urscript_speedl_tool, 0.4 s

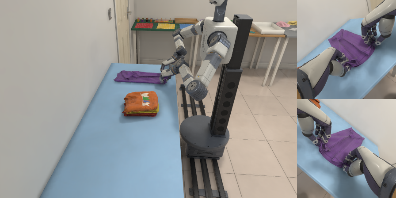R 146 798 1601, -13 98 -17, -98 -16 -15, 3, tips 16 41 122, 21 59 124, 4 59 124, -13 57 122, -28 59 109. L 133 797 1471, -10 98 19, 92 16 -35, 0, tips 16 -43 122, 21 -57 125, 4 -56 125, -12 -53 122, -28 -56 109. Base. Camera 816, 0 55 84, 100 -1 0

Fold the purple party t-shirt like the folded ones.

speedl(in_tool([0.003, 0.014, -0.037, 0.13, 0.00, 0.02]), a=5) # right
rq_move(255) # right
set_thumb([0.000, 0.000, 0.000]) # right
set_index([-0.001, -0.002, 0.000]) # right
set_middle([0.000, 0.000, 0.000]) # right
set_ring([0.000, -0.003, 0.000]) # right
set_little([0.000, -0.002, 0.000]) # right
speedl(in_tool([0.003, -0.016, -0.036, -0.13, 0.01, -0.02]), a=5) # left
rq_move(254) # left
set_thumb([-0.001, -0.004, 0.000]) # left
set_index([0.000, 0.002, -0.001]) # left
set_middle([0.000, 0.003, -0.001]) # left
set_ring([0.000, 0.002, 0.000]) # left
set_little([0.000, 0.004, 0.000]) # left
set_base([0.000, 0.000, 0.000])
